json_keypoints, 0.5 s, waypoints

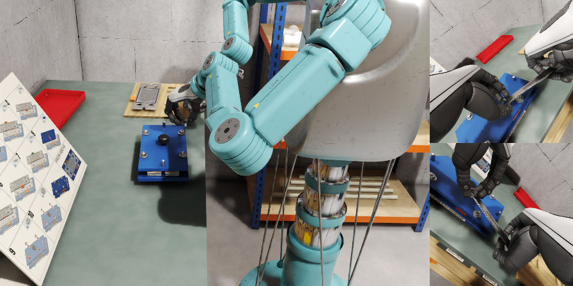R 396 -80 85, 0 0 -100, 98 19 0, 0, tips 18 40 106, 19 50 107, 7 45 63. L 411 31 113, 0 -21 -98, -98 17 -3, 14, tips 15 -33 124, 24 -61 125, 6 -63 125. Base. Camera 182 1064 635, 12 -87 -49, -99 -16 5
{"right": {"points": [395.6, -79.7, 204.8, 385.9, -81.6, 84.7, 405.5, -77.7, 84.8], "thumb": [17.8, 40.2, 106.2], "index": [19.4, 50.2, 107.3], "middle": [6.6, 45.0, 63.1]}, "left": {"points": [411.7, 56.8, 230.0, 394.3, 34.5, 112.1, 427.9, 28.5, 113.2], "thumb": [15.1, -32.8, 123.7], "index": [23.7, -61.3, 124.8], "middle": [6.5, -62.6, 125.1]}, "base": [0.0, 0.0, 0.000]}

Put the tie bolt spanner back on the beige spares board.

{"right": {"points": [395.6, -78.9, 205.0, 385.9, -80.8, 85.0, 405.7, -76.9, 85.0], "thumb": [18.6, 46.6, 102.0], "index": [20.3, 44.9, 104.0], "middle": [6.6, 45.0, 63.3]}, "left": {"points": [411.9, 57.7, 229.9, 401.4, 34.1, 112.3, 421.1, 30.6, 113.0], "thumb": [15.1, -36.0, 123.3], "index": [23.2, -59.8, 124.8], "middle": [6.4, -59.8, 124.1]}, "base": [14.0, -54.3, 0.059]}
